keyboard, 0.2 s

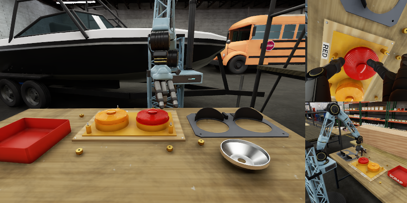R 38 232 722, 1 100 -4, 22 -4 -98, 64, tips 0 -45 176, 30 124 157, 0 42 178, -30 124 157. Base. Camera 341, 0 31 95, 100 1 0

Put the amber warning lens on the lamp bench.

> a48 r1 s7 q1 x1
